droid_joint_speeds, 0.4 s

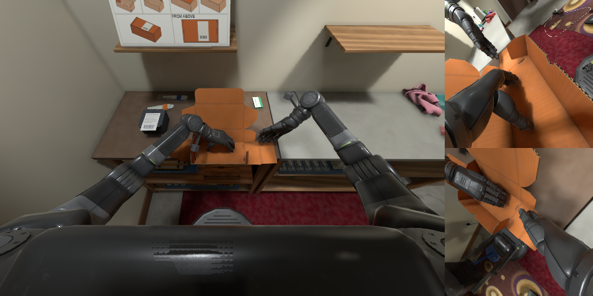R joints 43 36 -38 70 87 -101 21, 403 -214 871, -82 38 -43, 56 39 -73, 29, tips 55 104 74, 27 144 97, 4 152 104, -18 145 97, -40 124 84. L joints 36 17 -48 79 67 -68 -56, 438 10 775, 2 -4 -100, 0 100 -4, 96, tips 15 14 122, 21 -106 124, 4 -107 125, -12 -107 121, -27 -103 103. Torso joints 335. Base. Head 0 58. Camera 64 -2 1411, 52 0 -86, 0 -100 0

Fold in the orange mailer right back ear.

[0.29, -0.35, -0.06, -0.63, -0.15, 0.11, -0.08, 0.70, 0.000, 0.000, 0.000, 0.000, 0.000, 0.000, 0.000, 0.000, 0.000, 0.000, 0.000, 0.000, 0.000, 0.000, 0.000, 0.00, 0.00, 0.00, 0.00, 0.00, 0.00, 0.00, 0.06, 0.000, 0.000, 0.000, 0.000, 0.000, 0.000, 0.000, 0.000, 0.000, 0.000, 0.000, 0.000, 0.000, 0.000, 0.000, 0.000, 0.000, 0.000, 0.000, 0.00, 0.00]
